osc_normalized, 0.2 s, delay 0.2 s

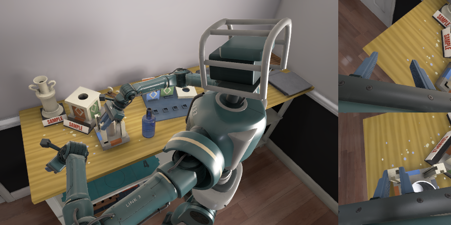R 530 102 159, 32 56 -77, 87 -49 1, 20. L 534 355 181, 64 5 -76, 8 -100 0, 70. Base. Camera -35 585 968, 31 -64 -70, -86 -51 9

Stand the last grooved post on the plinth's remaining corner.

[0.002, -0.001, -0.072, 0.005, -0.004, -0.001, 0.81, 0.000, 0.000, 0.000, 0.000, 0.000, 0.000, -0.27, 0.000, 0.000, 0.000]
